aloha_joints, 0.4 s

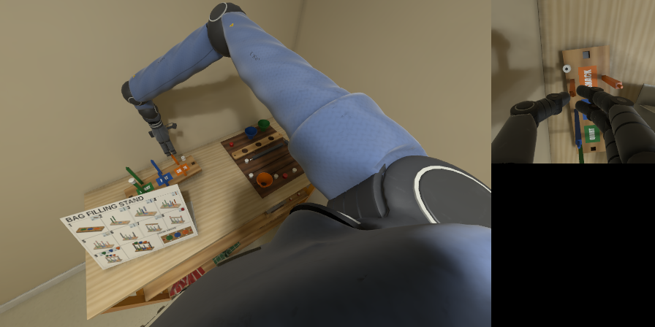R joints 98 10 -124 77 -60 15 -18, 872 -2 169, -1 0 -100, -100 6 1, 9, tips 0 -16 176, 15 15 178, -15 15 178. Torso joints 920. Base. Head -31 53. Camera 123 -42 867, 51 -31 -80, -52 -85 0
[1.714, 0.172, -2.159, 1.344, -1.052, 0.259, -0.311, 0.06, 0.000, -0.016, 0.176, 0.015, 0.015, 0.178, -0.015, 0.015, 0.178, 0.920, 0.000, 0.000, 0.000, -0.548, 0.923]

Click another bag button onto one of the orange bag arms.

[1.714, 0.172, -2.159, 1.344, -1.052, 0.258, -0.311, 0.00, 0.000, -0.010, 0.176, 0.015, 0.008, 0.178, -0.015, 0.009, 0.178, 0.920, 0.000, 0.000, 0.000, -0.549, 0.923]
